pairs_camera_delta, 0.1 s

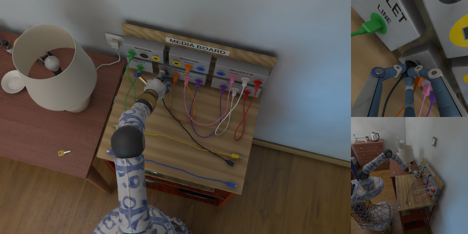R -51 -165 1544, 27 -55 79, 92 -10 -38, 9, tips 0 -16 145, 3 2 139, -15 9 146. Base. Camera 2248, 0 -33 -94

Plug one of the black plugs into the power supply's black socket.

position x=-1 y=+8 z=-2 rotation rx=+3.5 ry=+0.9 rz=-1.9 grip=+2 thumb thumb_x=+0 thumb_y=-1 thumb_z=+0 index index_x=+1 index_y=+1 index_z=+0 middle middle_x=-1 middle_y=+0 middle_z=-1 | base forward=+0 left=+0 turn_left=+0.0
